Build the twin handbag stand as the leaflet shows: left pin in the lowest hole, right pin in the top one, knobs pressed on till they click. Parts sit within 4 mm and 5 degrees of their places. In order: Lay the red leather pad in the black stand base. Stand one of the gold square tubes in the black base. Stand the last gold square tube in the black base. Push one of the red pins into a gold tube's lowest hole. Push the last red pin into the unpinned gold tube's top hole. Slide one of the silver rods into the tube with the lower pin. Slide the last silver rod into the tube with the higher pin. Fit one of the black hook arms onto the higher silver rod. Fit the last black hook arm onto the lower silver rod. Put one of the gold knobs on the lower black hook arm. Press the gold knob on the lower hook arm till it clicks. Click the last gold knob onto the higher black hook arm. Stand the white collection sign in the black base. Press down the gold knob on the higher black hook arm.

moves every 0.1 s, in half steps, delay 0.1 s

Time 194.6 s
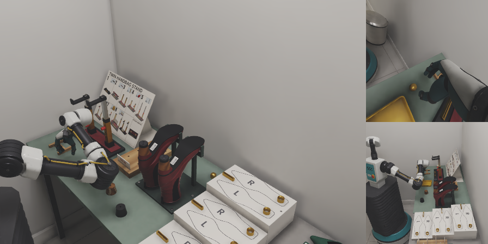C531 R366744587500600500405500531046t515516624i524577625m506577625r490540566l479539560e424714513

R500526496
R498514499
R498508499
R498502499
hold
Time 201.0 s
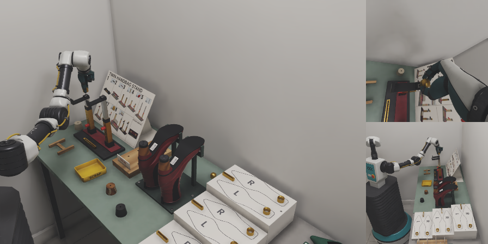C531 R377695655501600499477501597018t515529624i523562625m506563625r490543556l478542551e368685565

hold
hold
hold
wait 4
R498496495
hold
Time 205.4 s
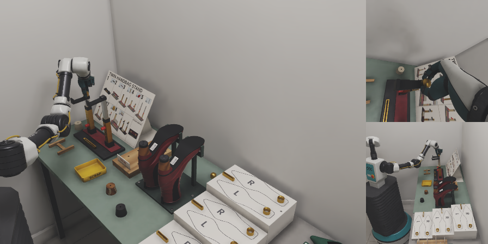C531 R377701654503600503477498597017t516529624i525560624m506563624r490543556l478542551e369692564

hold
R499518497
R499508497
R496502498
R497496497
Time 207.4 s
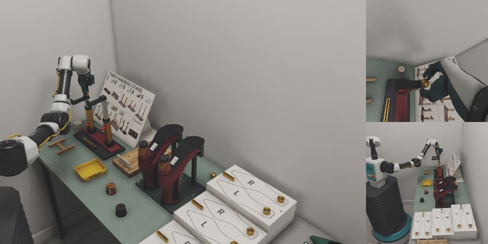C531 R378699654503600500477500597033t515522624i525569625m507571626r490541559l479539553e368690564

Rr500499505l500500502
Rt500501500m499500500l500500502
R497488497r500500504
R499472497l500500502
R499460497t500504500i500497500m500496500l500500503
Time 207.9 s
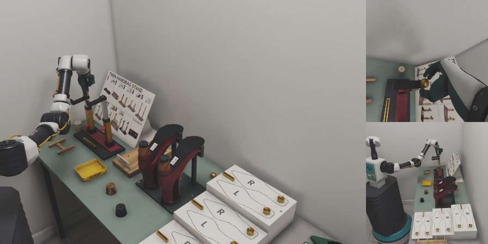C531 R377698654503600500477500597033t516523624i524570625m506571625r490540565l479539557e368690564

R500458496
R500468496t499504500i500497500m500496500
Rt499504500i500497500m500496500
R499494497i500497500m500496500
R497500497t500504500i500497500m500496500
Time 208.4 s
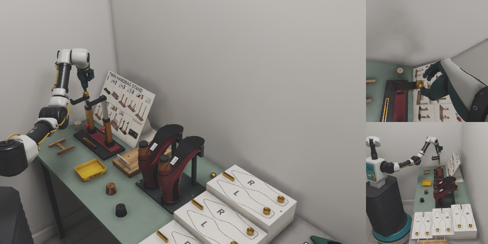C531 R378691654503600500477500597023t515528624i524566625m506565625r490540566l478539560e367684566

Rt500504500i500497500m500496500
R497500497i500497500m500496500
Rt500504500i500497500m500496500
R499500497t500504500i500497500m500496500
Rt500504500i500496500m500496500
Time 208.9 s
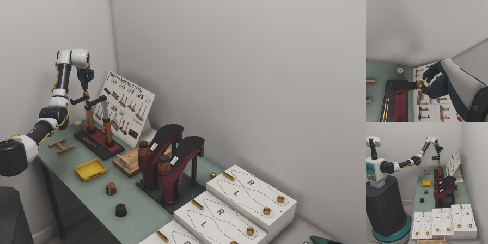C531 R378692655503600500477500597013t515533624i524562625m506560625r490540566l478539560e367684566

Rt500504500m500496500
Rt500504500i500502500m500496500
Rt500504500m500496500
Rt500504500m500496500
Rt500504500m500497500
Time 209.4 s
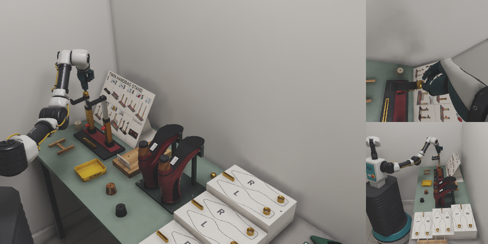C531 R378692655503600500477500597003t515540624i524561625m506553625r490540566l478539560e367684565

R498504495t501511496i499494499m500495498r500500499l501500499
R498512495502500501500t503527486i498485495m499487492r500500497l501500497
R498518495t506540473i496477490m498480486
R497520497t504531481i497484493m499483490r500500497l501500497
R497522497t502517490i496489495m500495497r500500497l501501497
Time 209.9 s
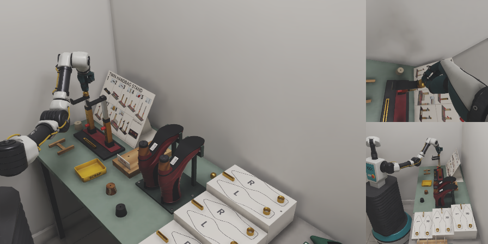C531 R378695654503600501477500597000t516559616i525553623m505540618r490540563l479539557e368687565

R497522497t500500499i498498500m500503503
R498528495t500493503i500501502m500508506r500500497l500500498
R499534497t499486506i501505503m500512508r499500497l500500498
R498534499t498484506i501506503m500515509l500500498
Rr500501498l500501499
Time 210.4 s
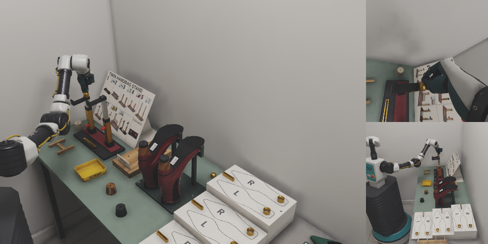C531 R378697654503600503477498597000t516558616i524554624m505536613r490540559l479540553e369690564

Rt499485506i501505502m499516511r500502500l500501500
Rt499485506r500502501l500501501
Ri501504502m499517512r500501502l500500502
hold
Rt499494504i499497499m498514512r500499502
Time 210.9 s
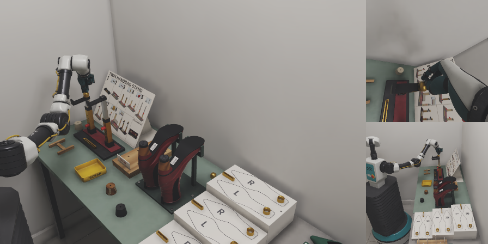C531 R378698654503600503477498597000t516555617i526560627m505535611r490542559l478541554e369690564

R497522497t500495504i498495498m499514512l501499501
R497510497t500496503i498495498m499513512
R499500497t500498502i498495498m499512512
R499488497t500499501i498494497m499511510
R498482495t500496502i499496497m499511508
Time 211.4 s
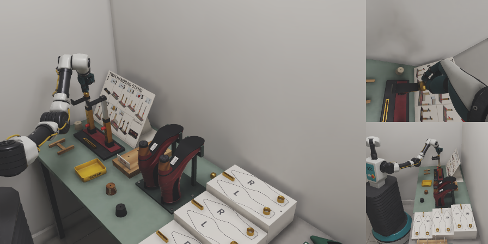C531 R378697655503600501477499597000t516556618i525558626m505537615r490541561l479540555e368689565

R496478494t499483505i500504499m500520509r500500502l500500502
R498478495t499468507i499513500m501529508r500500504l500500503
Rt498465506i499515500m501526505r500499505
R497494497i499511500m501518501r500500502l500500502
R497500497m501508500r500500501
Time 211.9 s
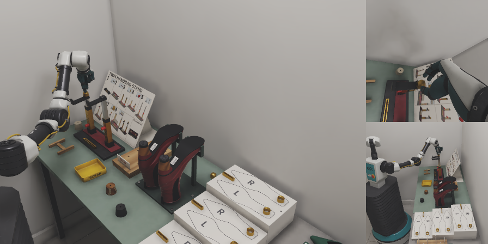C531 R378694654503600501477500597030t515525624i524571625m506569625r490540565l479540558e368687565

hold
R499500497
hold
R500500496
R499504497499500502500
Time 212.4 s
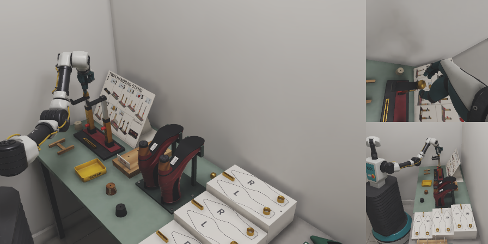C531 R378694654503600501477500597040t515519624i524574625m506574625r490540566l479540559e368687565

R499512497
R499520497498500504500
R499524497500500504500
R501518498
R499510497
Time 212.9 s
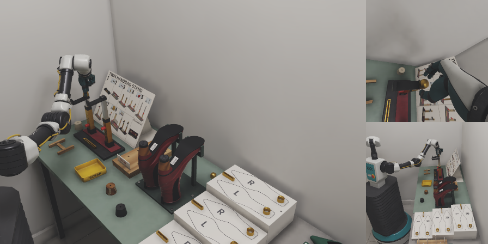C531 R378699655500600500477500597040t515519624i524574625m506574625r490540566l479540559e369689564

hold
hold
Rt500506500i500495500m500495500
hold
R500496496i500495500m500495500
Rt500504500i500495500m500495500
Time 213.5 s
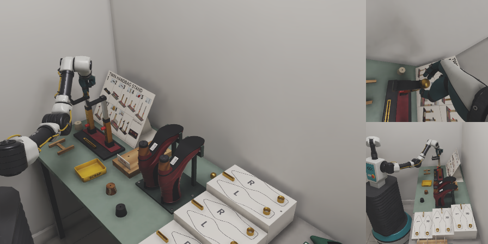C531 R378700655500600501477499597032t515523624i524570625m506570625r490540566l479540559e370691564

Rt500504500i500495500m500495500
Rt500504500i500495500m500495500
Rt500499500i500495500m500495500
Rt500501500i500499500m500499500
Rt501511497i499496498m500497498r500500499
